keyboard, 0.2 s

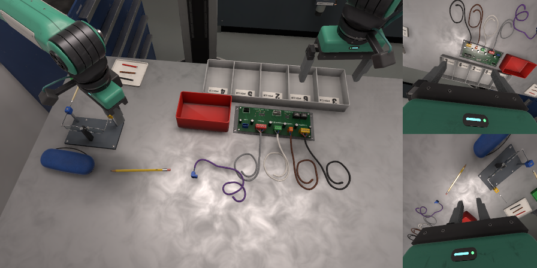R -230 549 357, -1 100 -2, -75 1 66, 32. L 272 490 413, 0 100 0, -100 0 1, 110. Camera 744, -3 88 48, 100 4 0

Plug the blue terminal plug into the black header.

R> d21 f10 s7 k1 e16
